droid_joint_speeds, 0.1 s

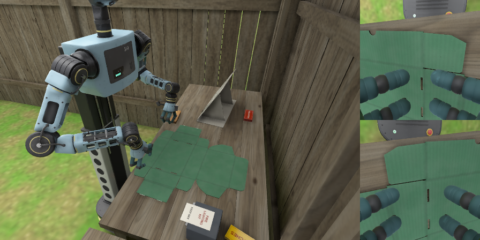R joints -15 41 -27 126 39 -79 -49, 272 -148 94, 0 30 -95, 0 95 30, 45, tips 19 -28 113, 19 33 118, -19 30 115, -19 -29 114. L joints -33 25 -6 128 38 -83 -71, 246 173 91, 0 -37 -93, -1 93 -37, 20, tips 19 18 109, 19 -18 109, -19 -18 109, -19 18 109. Torso joints 836. Base. Camera 715 -742 808, -32 76 -56, 92 39 -1

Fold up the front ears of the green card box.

[-0.10, 0.09, 0.08, 0.02, 0.11, 0.09, -0.04, 0.72, 0.000, 0.034, 0.001, 0.000, -0.027, -0.005, 0.000, -0.030, -0.003, 0.000, 0.028, -0.004, 0.01, 0.00, 0.01, 0.00, 0.01, -0.01, 0.00, 0.83, 0.000, 0.000, 0.000, 0.000, 0.000, 0.000, 0.000, 0.000, 0.000, 0.000, 0.000, 0.000, -0.004, 0.000, 0.000, 0.00]
